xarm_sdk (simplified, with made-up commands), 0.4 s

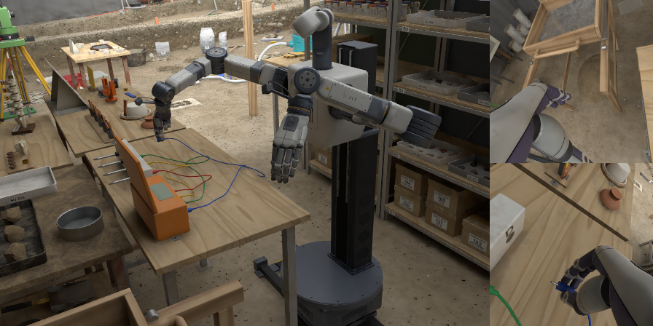R 549 -471 886, 8 22 -97, -9 -97 -22, 7, tips 14 34 125, 24 56 126, 5 58 125, -10 42 56, -22 41 51. L 481 414 1073, -8 -14 -99, -83 -53 15, 96, tips 15 12 123, 21 -106 124, 4 -106 125, -13 -107 122, -28 -104 102. Base. Camera 1077 1362 1600, -41 -81 -42, -88 48 -7
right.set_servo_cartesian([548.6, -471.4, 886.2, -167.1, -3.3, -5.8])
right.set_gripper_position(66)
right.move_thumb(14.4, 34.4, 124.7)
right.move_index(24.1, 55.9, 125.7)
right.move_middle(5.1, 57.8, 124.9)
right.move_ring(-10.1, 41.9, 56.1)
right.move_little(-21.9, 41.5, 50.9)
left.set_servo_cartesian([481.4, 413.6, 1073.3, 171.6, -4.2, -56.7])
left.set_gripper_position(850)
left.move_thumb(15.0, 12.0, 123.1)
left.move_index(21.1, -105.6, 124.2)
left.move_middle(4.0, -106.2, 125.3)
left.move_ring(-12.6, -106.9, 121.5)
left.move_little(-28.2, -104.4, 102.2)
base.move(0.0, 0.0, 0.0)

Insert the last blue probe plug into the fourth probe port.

right.set_servo_cartesian([572.0, -513.9, 857.5, -166.0, -3.9, -1.8])
right.set_gripper_position(3)
right.move_thumb(18.9, 65.3, 110.7)
right.move_index(20.2, 40.3, 118.8)
right.move_middle(5.0, 44.0, 118.0)
right.move_ring(-10.2, 42.1, 56.0)
right.move_little(-21.1, 40.6, 51.5)
left.set_servo_cartesian([481.6, 413.5, 1073.4, 171.6, -4.1, -56.7])
